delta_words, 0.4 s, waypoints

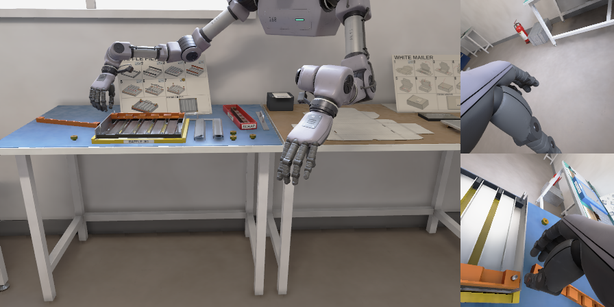R -510 362 1545, 0 100 0, -30 0 -95, 28, tips 15 25 124, 22 68 126, 5 68 126, -13 68 121, -33 69 110. L 164 340 823, 0 100 0, 69 0 72, 96, tips 15 12 123, 26 -105 124, 5 -106 125, -16 -106 122, -40 -102 103. Base. Camera 1225, 0 34 94, 100 -1 0

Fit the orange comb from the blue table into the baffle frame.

R right 0 tipaway 0 open 1t500499500i500500500m500500500r500500500l500500500 L right 0 B527458513
